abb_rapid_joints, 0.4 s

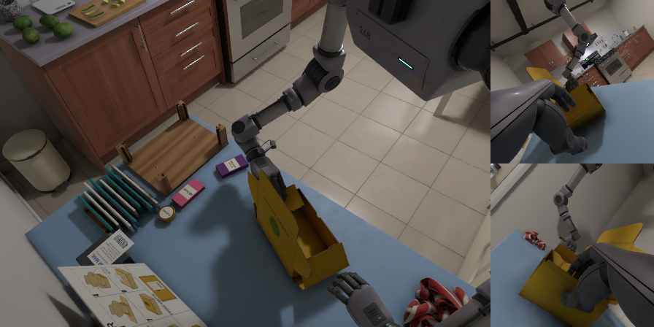R joints -9 8 79 86 -88 -110, 261 -85 69, 0 66 -75, -1 75 66, 31, tips 15 24 124, 23 70 126, 5 71 126, -13 70 122, -33 71 109. L joints -16 32 82 106 -84 -112, 236 265 90, 3 -57 -82, -6 82 -57, 59, tips 15 -10 125, 24 -84 125, 5 -84 125, -14 -84 121, -36 -84 110. Torso joints 736. Base. Camera 545 431 963, -21 -60 -78, -92 40 -6
T_ROB_R: MoveAbsJ [-8.8,7.5,79.0,86.2,-87.8,-110.1], vmax, fine, tool0;
T_ROB_R: g_MoveTo 31.3;
T_ROB_R: Set_thumb [15.2,24.0,124.1];
T_ROB_R: Set_index [22.5,69.8,125.7];
T_ROB_R: Set_middle [5.0,70.6,125.6];
T_ROB_R: Set_ring [-12.8,70.0,121.7];
T_ROB_R: Set_little [-33.0,70.5,109.3];
T_ROB_L: MoveAbsJ [-15.7,31.9,81.5,106.0,-84.0,-111.8], vmax, fine, tool0;
T_ROB_L: g_MoveTo 59.1;
T_ROB_L: Set_thumb [14.8,-9.7,124.5];
T_ROB_L: Set_index [23.9,-83.9,125.4];
T_ROB_L: Set_middle [5.0,-83.8,125.4];
T_ROB_L: Set_ring [-14.1,-84.1,121.3];
T_ROB_L: Set_little [-35.9,-84.2,109.5];
Set_torso [736.0];
Set_base [0.0,0.0,0.0];

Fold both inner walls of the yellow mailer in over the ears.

T_ROB_R: MoveAbsJ [-8.8,7.5,78.6,85.6,-87.5,-110.2], vmax, fine, tool0;
T_ROB_R: g_MoveTo 16.4;
T_ROB_R: Set_thumb [15.3,24.1,124.1];
T_ROB_R: Set_index [22.5,64.8,123.7];
T_ROB_R: Set_middle [5.0,60.6,122.6];
T_ROB_R: Set_ring [-12.7,70.5,121.7];
T_ROB_R: Set_little [-32.7,70.3,109.3];
T_ROB_L: MoveAbsJ [-11.3,26.1,72.8,107.8,-89.7,-116.6], vmax, fine, tool0;
T_ROB_L: g_MoveTo 61.8;
T_ROB_L: Set_thumb [14.8,-8.7,124.5];
T_ROB_L: Set_index [23.8,-84.9,125.4];
T_ROB_L: Set_middle [5.0,-86.0,125.4];
T_ROB_L: Set_ring [-14.1,-85.1,121.3];
T_ROB_L: Set_little [-35.9,-85.2,109.5];
